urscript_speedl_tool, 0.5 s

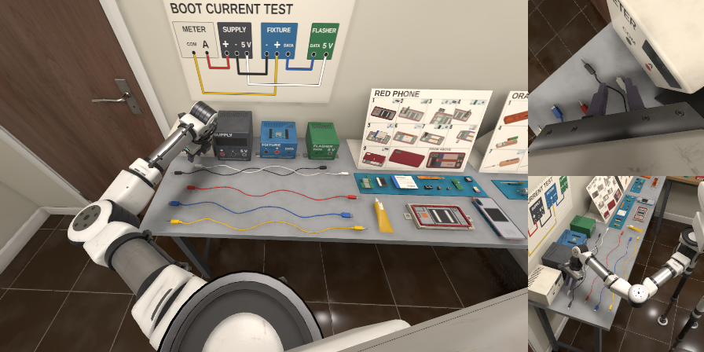R -266 524 557, -40 90 19, 46 1 89, 31. Camera 595, 0 76 66, 100 0 0

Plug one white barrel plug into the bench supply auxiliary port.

speedl(in_tool([-0.017, 0.010, 0.050, -0.01, -0.01, -0.03]), a=5)
rq_move(183)
